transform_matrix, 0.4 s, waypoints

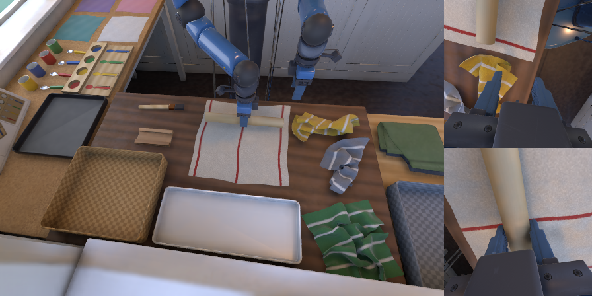R 354 27 860, 0 0 -100, 100 -1 0, 36. L 281 204 951, 0 0 -100, -100 -1 0, 49. Base. Camera 858 51 1540, -47 -12 -87, -13 99 -6
right matrix: 0.011 1.000 -0.002 0.354 1.000 -0.011 -0.003 0.027 -0.004 -0.002 -1.000 0.860; gripper: 0.036
left matrix: 0.008 -1.000 0.001 0.281 -1.000 -0.008 -0.004 0.204 0.004 -0.001 -1.000 0.951; gripper: 0.049
base: 0.000 0.000 0.000

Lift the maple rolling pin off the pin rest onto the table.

right matrix: 0.011 1.000 -0.001 0.355 1.000 -0.011 -0.001 0.026 -0.001 -0.001 -1.000 0.854; gripper: 0.000
left matrix: 0.009 -1.000 0.001 0.281 -1.000 -0.009 -0.004 0.203 0.004 -0.001 -1.000 0.952
